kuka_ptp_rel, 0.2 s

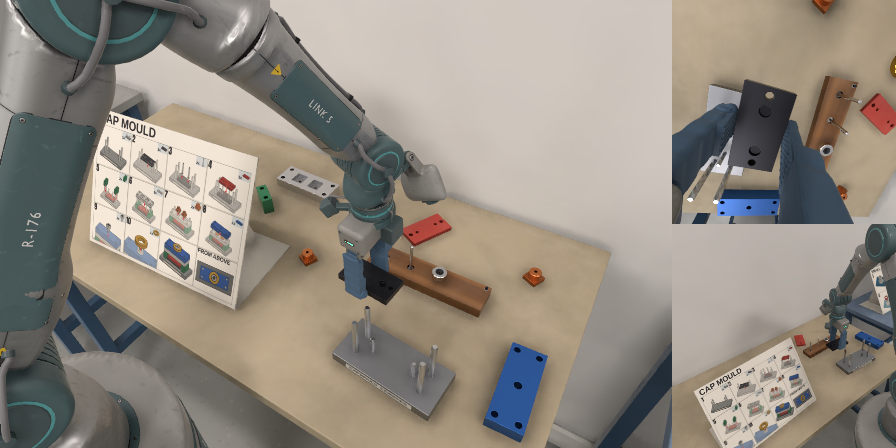R joints 5 29 115 3 30 72, 541 -36 133, 11 2 -99, 98 18 11, 51. Torso joints 246. Base. Camera 154 -426 758, 45 57 -69, 75 -66 -6

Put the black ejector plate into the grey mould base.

PTP_REL {A1 5.23, A2 -2.87, A3 1.93, A4 1.46, A5 1.29, A6 -6.91}
GRIP(41.5)
